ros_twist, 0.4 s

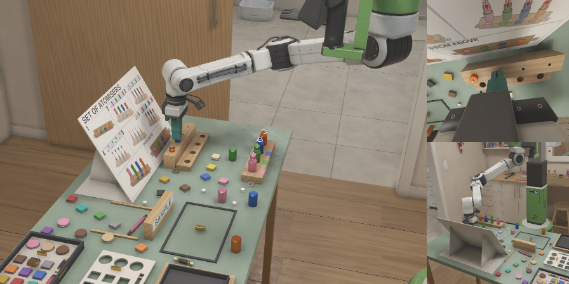R 943 -43 881, 0 0 -100, 6 -100 0, 2. Base. Camera 307 1515 1804, 27 -83 -49, -95 -32 2

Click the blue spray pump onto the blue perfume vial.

twist: {linear: {x: -0.017, y: -0.005, z: 0.114}, angular: {x: 0.00, y: 0.00, z: 0.00}}
gripper: {position: 0.000}
cmd_vel: {linear: {x: 0.000, y: 0.000}, angular: {z: 0.000}}
